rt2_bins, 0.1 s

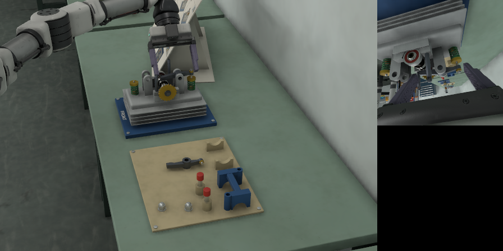R 819 150 981, -24 -66 -71, 94 -35 0, 98. Base. Camera 82 -1001 1695, 47 69 -55, 83 -56 -1

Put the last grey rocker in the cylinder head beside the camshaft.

0 127 127 139 131 127 128 27 128 128 128
